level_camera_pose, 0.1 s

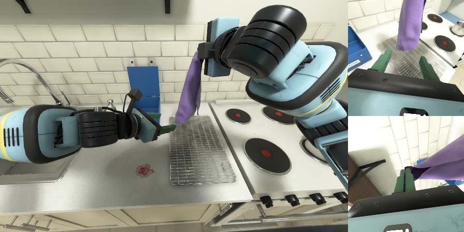R 84 77 396, -22 21 95, 4 98 -20, 2. L -34 283 306, 62 48 62, 69 5 -72, 71. Base. Head -3 40. Camera 1404, 0 64 76, 100 0 0
R521519349478521595504598480002 L492571326562548562569505428071 B500500500 E500500

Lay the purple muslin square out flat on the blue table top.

R521519349478521595504598480000 L495570326559541570575505434071
